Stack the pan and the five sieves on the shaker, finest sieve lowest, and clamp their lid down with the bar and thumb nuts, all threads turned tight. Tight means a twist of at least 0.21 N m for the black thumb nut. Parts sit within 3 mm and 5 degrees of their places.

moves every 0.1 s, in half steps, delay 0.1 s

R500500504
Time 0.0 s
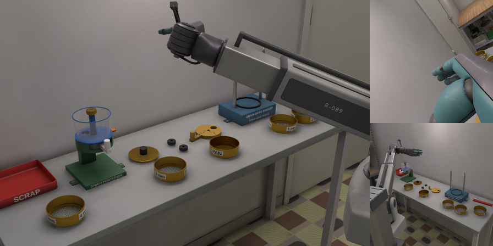C526 R496588580446522582584503554093t515490622i521603619m504605623r487605619l472601598e523588519

R497498514506494494500t500504500i500497501m500496500r500496500l500498501
R494494528513486485500t500507500i500494502m500493500r500493500l500495503
R491490543521478479500t500510500i500491503m500490500r500490500l500493504
R487488549526474472500t500510500i500490503m500489500r500490500l500493503
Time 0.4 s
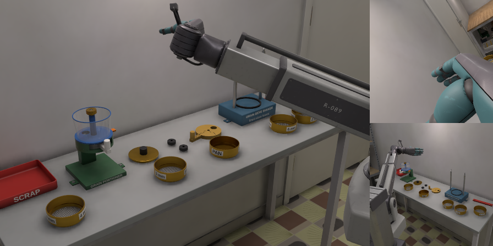C526 R495587584442521579580493560089t515496622i521599620m504600623r488600620l472598600e525589521

R487488547528472466500t500511500i500489502m500489500r500490500l501493503
R488490539530472464500t500511500i500489501m500489500r500489500l501493503
R488494533530474466500t500510500i500489501m500489500r500489500l500494502
R488496531530476466500t500507500i500490500m500489500r500489500l500493502
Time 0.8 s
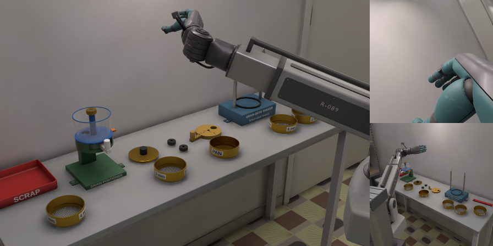C526 R492584593432521570560461570062t515509622i521585623m504586623r488586620l472589604e532595530

R490500527532476464500t500506500i500489500m500489500r500490500l500492502
R489504521532478462500t500505500i500491500m500489500r500490500l500493502
R491508517532478462500t500506500i500491500m500489500r500489500l500493502
R491514515532478464500t500507500i500494500m500495500r500494500l500493501
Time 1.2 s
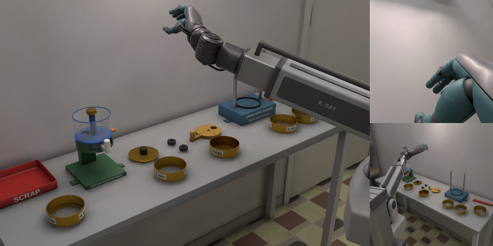C526 R489585597427525563533432565041t515517622i521573623m504572623r488573620l472580607e540600539

R493518510530480464500t500508500i500494500m500495500r500494500l500491501
R493522508530480462500t500508500l500496500
R494526506532480462500t500505500l500495500
R496530506532480462500t500505500l500496500
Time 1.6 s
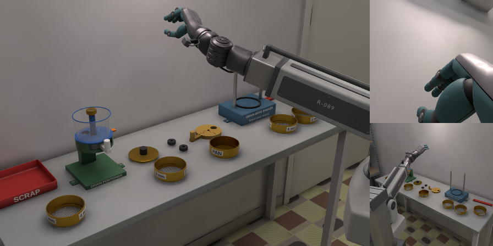C526 R488589599425532558502413550025t515525622i521566623m504566623r488566620l472572608e547604546

R498536504532480462500t500504499i500497500m500499500
R500538504530480462500i500499500m500500499
R504542504530480462500m500500499
R506546504530478464500i500501500m500501500
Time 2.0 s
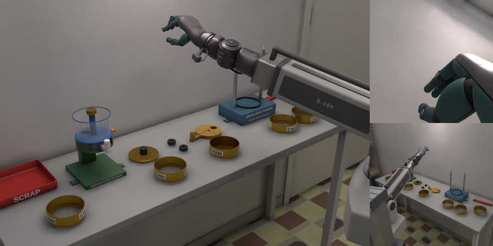C526 R487597599427540556470408526019t515530622i521564623m504565623r488565620l472568608e554608553

R508552502530478464500m500500501
R512558501530478462500
R516560501530478462500
R520562503528476464500
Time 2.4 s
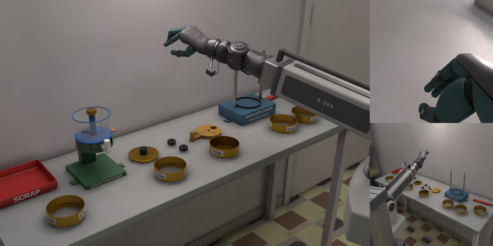C526 R490608598430546554443418498020t515530621i521565623m504565623r488565620l472568608e560611559

R524564503528474464500
R530566500526472464500
R536568500526472462500
R540568502524472464500
